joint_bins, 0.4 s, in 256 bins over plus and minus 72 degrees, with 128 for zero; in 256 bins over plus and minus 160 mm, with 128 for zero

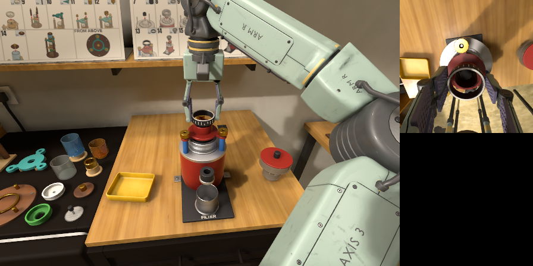R joints 55 118 -65 89 -60 112 -130, 677 -18 235, 0 0 -100, -6 -100 0, 58. Torso joints 619. Base. Head -1 35. Camera 244 -2 475, 82 -1 -57, -2 -100 0

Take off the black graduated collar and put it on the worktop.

118 130 118 110 122 128 134 111 128 128 128 128 128 128
